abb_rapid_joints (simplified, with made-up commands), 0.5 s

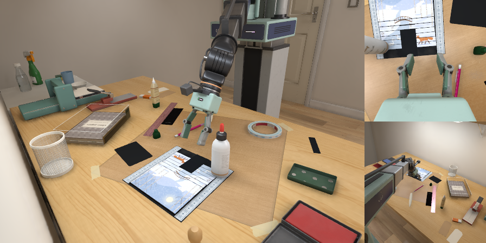R joints -32 74 139 141 -19 -47 -143, 769 391 46, 52 4 -85, 9 -100 0, 53. Torso joints 702. Camera 1151 822 382, -56 -70 -44, -76 64 -5
MoveAbsJ [-32.4,74.1,138.6,140.5,-19.2,-47.2,-143.0], v10, fine, tool0;
g_MoveTo 53.5;
Set_torso [702.2];

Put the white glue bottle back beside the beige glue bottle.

MoveAbsJ [-45.0,76.3,164.4,166.2,-36.1,-68.3,-106.3], v300, fine, tool0;
